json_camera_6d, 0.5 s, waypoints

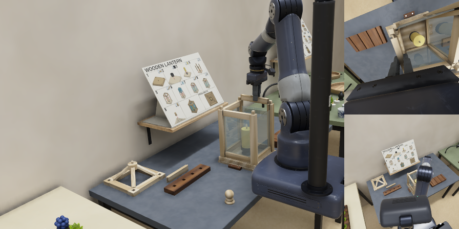R 388 -77 1602, 6 94 35, -65 30 -70, 13. Base. Camera 1462, -9 -95 -31
{"arm": {"position": [0.388, -0.077, 1.602], "rotation": [0.754, 0.187, -0.630, -0.654, 0.297, -0.695], "gripper": 0.013}, "base": [0.000, 0.000, 0.000]}

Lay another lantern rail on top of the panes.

{"arm": {"position": [0.390, -0.069, 1.604], "rotation": [0.754, 0.187, -0.630, -0.654, 0.298, -0.695], "gripper": 0.000}, "base": [0.000, 0.000, 0.000]}
